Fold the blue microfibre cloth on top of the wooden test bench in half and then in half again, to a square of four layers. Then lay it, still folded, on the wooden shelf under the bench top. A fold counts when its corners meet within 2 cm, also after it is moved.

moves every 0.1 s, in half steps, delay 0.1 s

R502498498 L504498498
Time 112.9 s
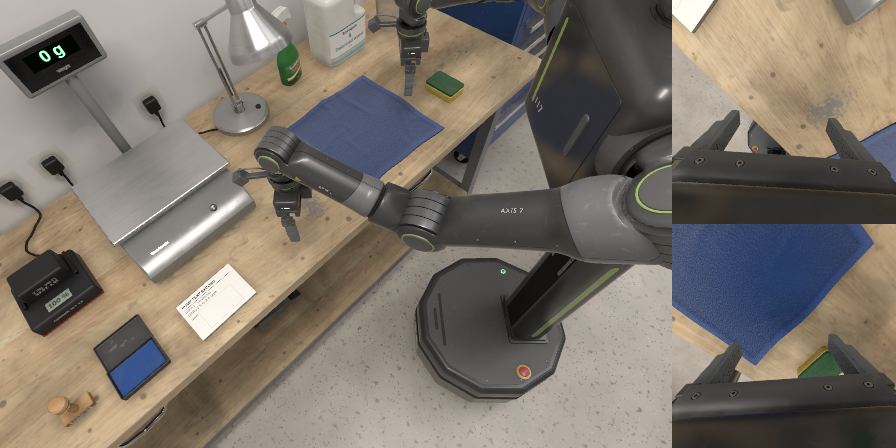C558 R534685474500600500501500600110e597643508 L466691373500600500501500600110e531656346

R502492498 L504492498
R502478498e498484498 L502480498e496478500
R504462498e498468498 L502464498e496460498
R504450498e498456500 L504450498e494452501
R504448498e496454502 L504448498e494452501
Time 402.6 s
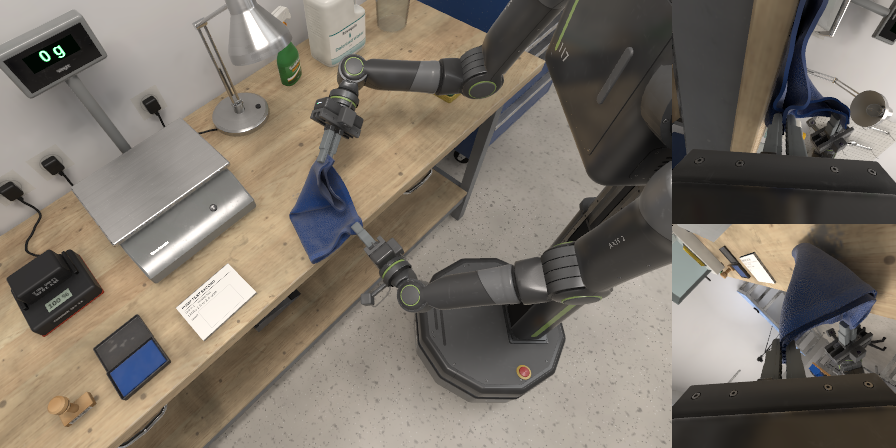C558 R482676398468538413571571505005e574661446 L498708375443505582479402492004e590664324

R516506498 L508522503491500513500
L506510501
R504500498 L504502500498500502500
L502498500
hold
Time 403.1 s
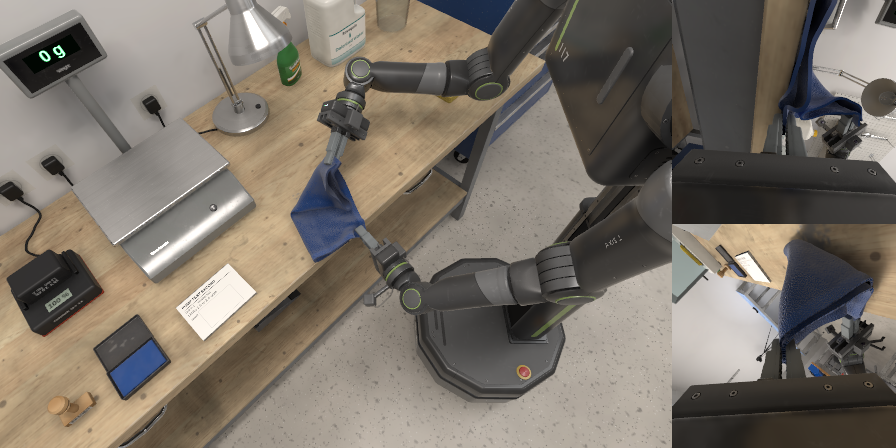C558 R485678397468538413571571505005e575661446 L500712376442505582487401497004e589664324

hold
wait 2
L502500500500500500536
L500500500500500500540
hold
hold
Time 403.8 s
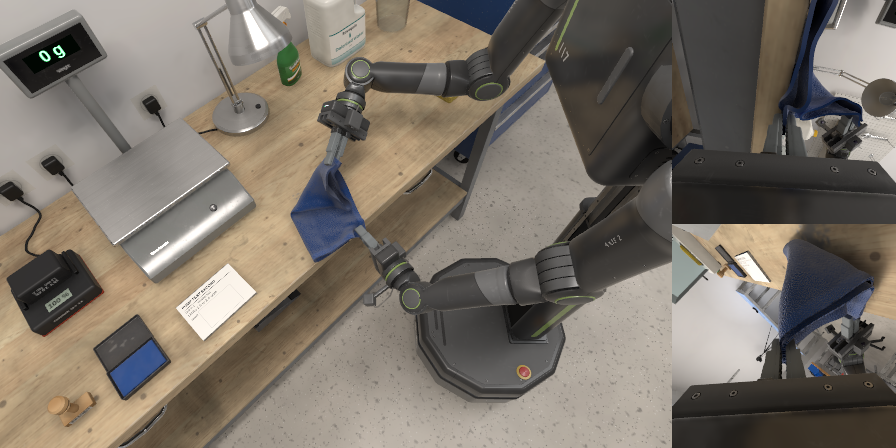C558 R485678397468538413571571505005e575661446 L499712376443505582487401497019e589664324

hold
hold
hold
L502498498500500502504
L502500498
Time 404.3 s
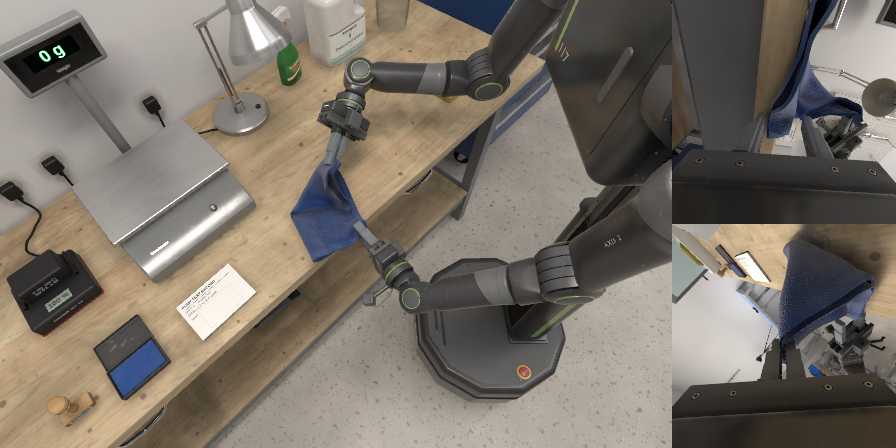C558 R485678397468538413571571505005e575661446 L499712376442505582487401497048e588664324

L504504496500500500506
L507506491
L511506487502500498500
L520504478507498491500
L525500469512494485500
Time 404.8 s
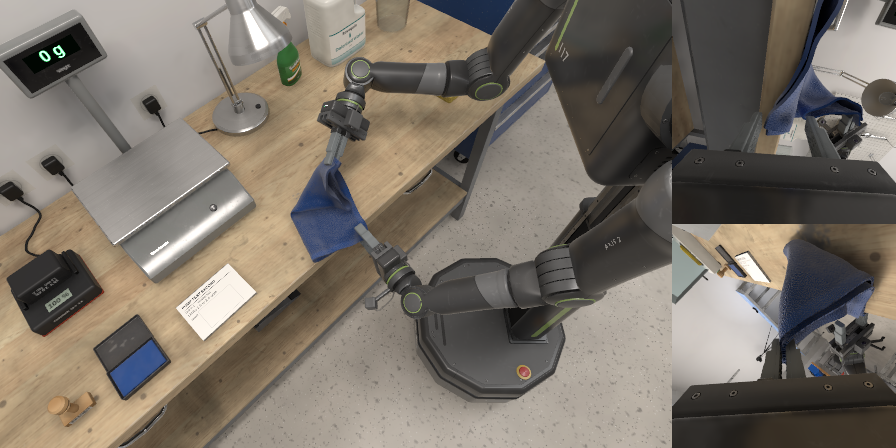C558 R485678397468538413571571505005e575661446 L502714372442505581483402494054e590665322

L523496469514492480500
L518494476516494480500
L512492483516494480500
L510488485516494478500
L509486489516494478500
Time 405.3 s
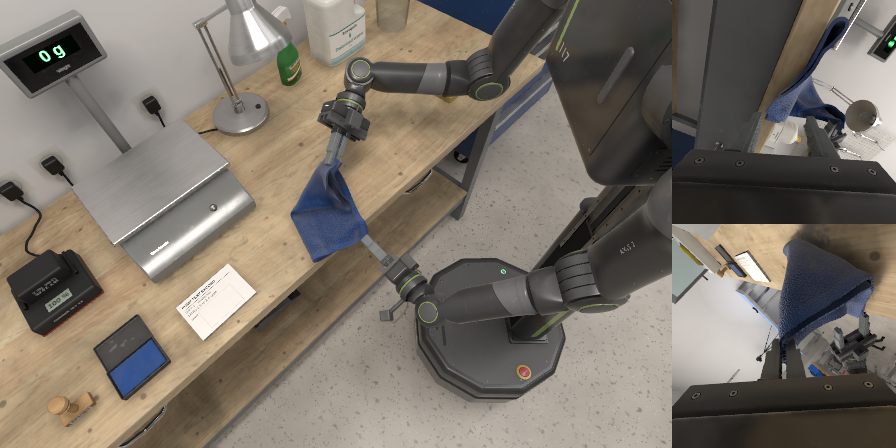C558 R485678397468538413571571505005e575661446 L506712367438506578464409478054e598665321

L507486491516494480500
L504490496511496489500
hold
hold
R501498494 L498492500509500491504
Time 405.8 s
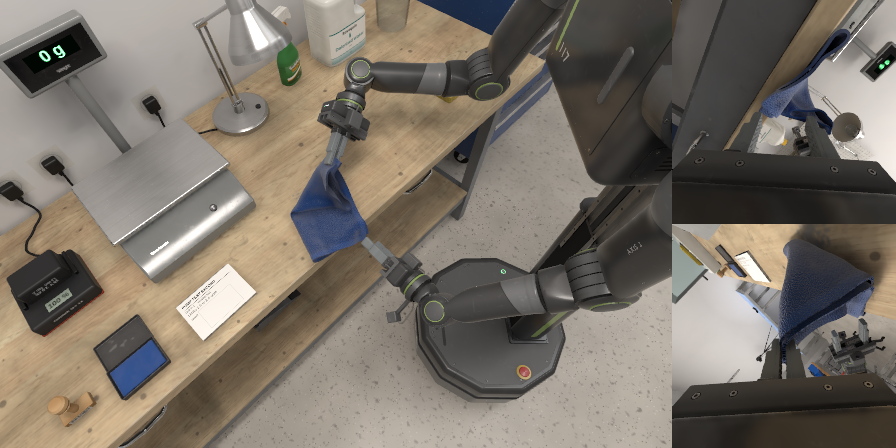C558 R485678397468538413571571505005e575661446 L506710366437506577457414471054e601665321

R501498490 L496488502518498480500
R501498488 L494486505522498478500
R503498488 L494486503524498477500
R503498488500502500500 L494484503522498478500
R501498488 L494486503521498476500
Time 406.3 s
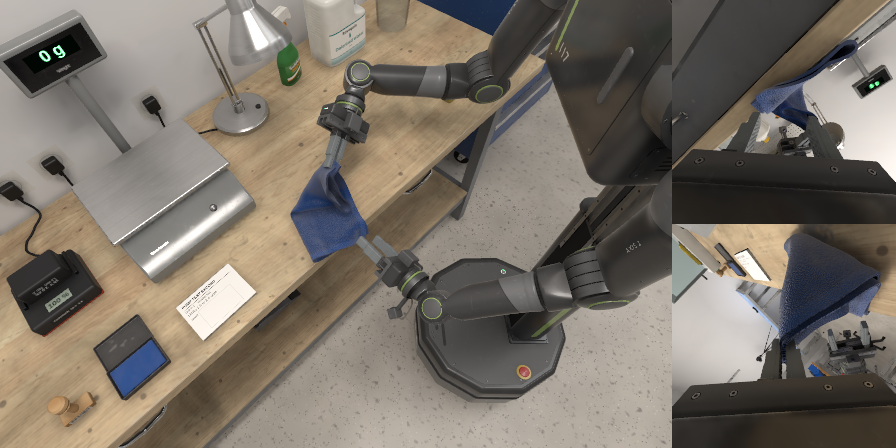C558 R485678394468537413571571504005e575662443 L504706367436504577441434454058e601665322

R501498490 L494486503521496476500
R501498490 L494486505522496478500
R501498488 L494486505524498477500
R501496488 L492484503524498477500
R503496488 L492484503522498478500
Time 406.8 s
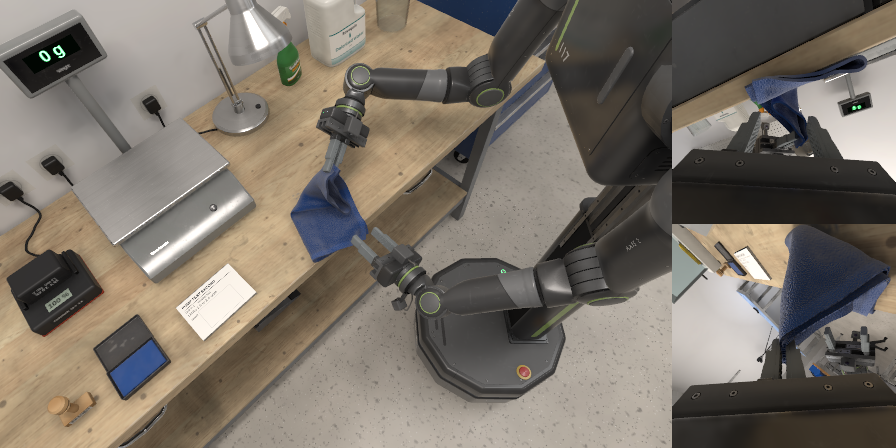C558 R484677391468537413571571504005e575662441 L501703368435502576430460441058e601664324

R503498488500500502500 L494486503522498478500
R503500488 L496486502522498478500
R501498490 L496488502520498478500
R501498494 L498492502513498487500
L500496500
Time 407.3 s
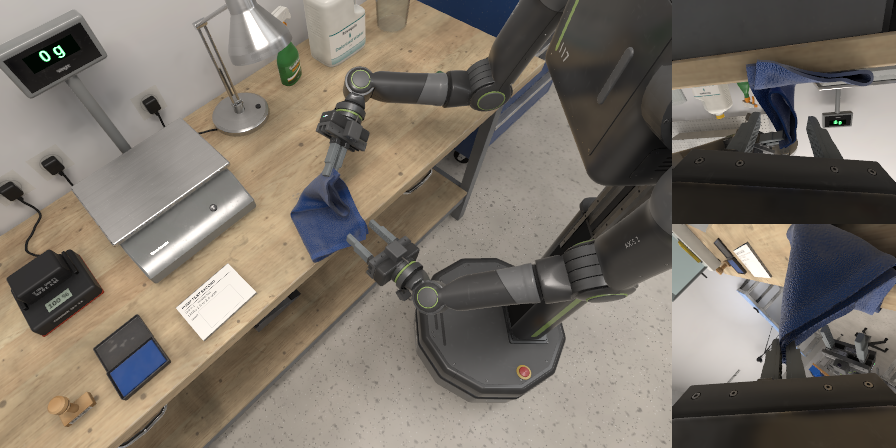C558 R484677389467537413570571504005e575662438 L500700369434502575426483435058e601664325

hold
L502500498500500500500
hold
L497498508506502495512
L484498524516506484500
L475500533522510480500
L474500535520510480500
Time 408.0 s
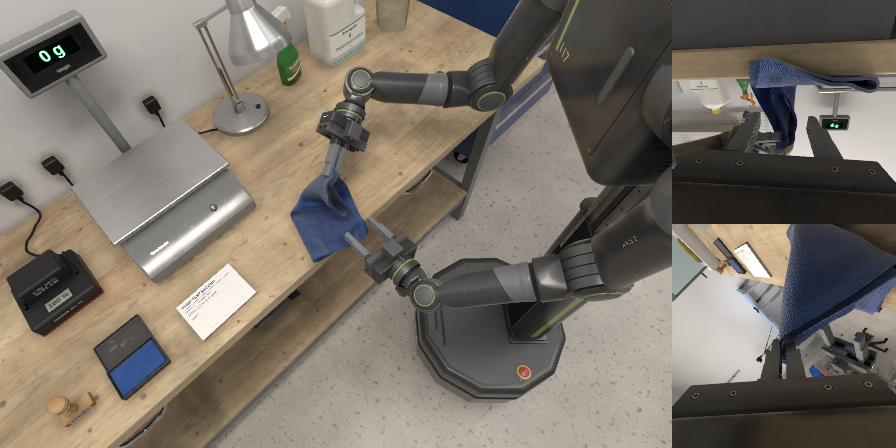C558 R484677389467537413570571504005e575662438 L497700373437500578422497437059e595664326

L473500533516510484500
L473500533513510489500
L473502531509508491500
L473506531507506493500
L480506522506506497500
